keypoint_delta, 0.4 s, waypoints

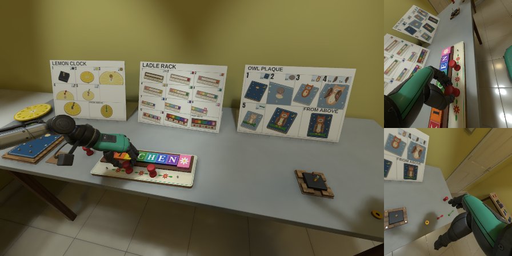R 474 225 183, 0 100 -1, 84 1 54, 96, tips 15 -12 123, 21 106 124, 4 106 125, -13 107 122, -28 104 102. L -242 436 344, -2 100 4, -94 0 -34, 19, tips 15 -31 124, 23 -65 125, 6 -64 124, -10 -42 56, -22 -42 51. Base. Head 11 32. Camera 495, -2 63 77, 100 3 0

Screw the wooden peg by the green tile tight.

R500500500t500500500 L502502498518499524486500473t502476491i498512496m500510496r500500500l501501500 B500500500 E500500
